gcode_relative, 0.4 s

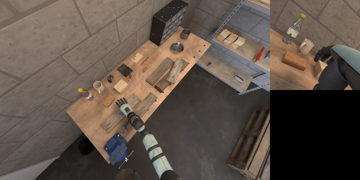R 431 -86 103, 41 -4 -91, 90 -14 41, 96, tips 15 -22 118, 27 115 119, 5 116 120, -17 116 116, -42 111 97. Base. Camera 238 -41 953, 25 -26 -93, -73 -68 0

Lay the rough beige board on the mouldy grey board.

G91 G1 X2.2 Y22.2 Z-13.9 A-1.7 B0.5 C6.9 S96.0
